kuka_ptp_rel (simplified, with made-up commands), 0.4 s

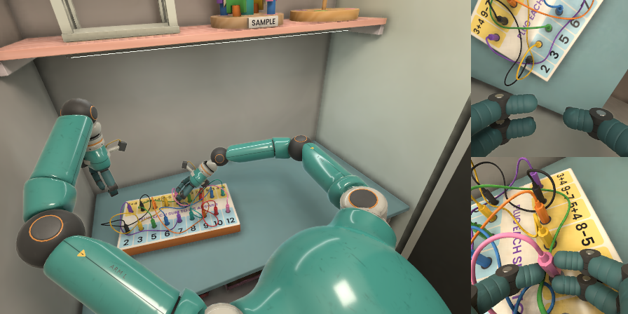R joints 116 54 -81 82 114 -34 82, 668 36 74, 29 73 -62, 81 -53 -24, 6, tips 0 -13 130, 12 12 132, -12 9 130. L joints 145 63 -84 62 108 -111 38, 603 251 268, 0 1 -100, -100 -9 0, 22, tips 0 20 129, 12 -18 130, -12 -19 130. Torso joints 300. Base. Camera -61 302 716, 67 -52 -54, -63 -78 -4

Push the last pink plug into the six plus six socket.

R: PTP_REL {A1 -0.01, A2 -0.02, A3 -0.20, A4 0.26, A5 -0.25, A6 0.30, A7 0.31}
R: GRIP(0.0)
R: SET_index({index_x 0.0, index_y -1.1, index_z -0.1})
L: GRIP(22.1)
